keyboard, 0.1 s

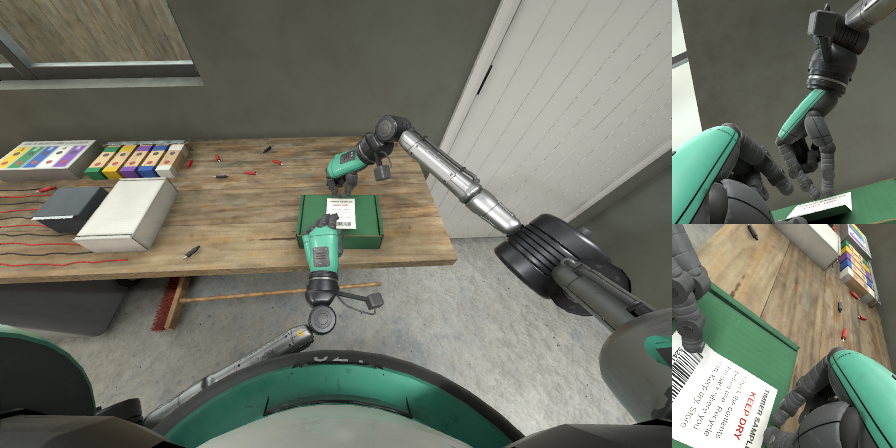R 14 448 434, 1 100 7, -99 0 11, 0, tips 17 37 124, 16 56 126, 6 43 74, -10 40 66, -21 39 60. L 2 438 323, 19 45 87, 21 85 -48, 12, tips 15 -26 125, 16 -62 125, 6 -44 73, -10 -40 66, -21 -39 59. Base. Head 1 51. Camera 531, 0 80 59, 100 0 0

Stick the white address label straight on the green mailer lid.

R> thumb -1 0 0 L> x5 thumb 0 -2 -1 middle 0 1 1
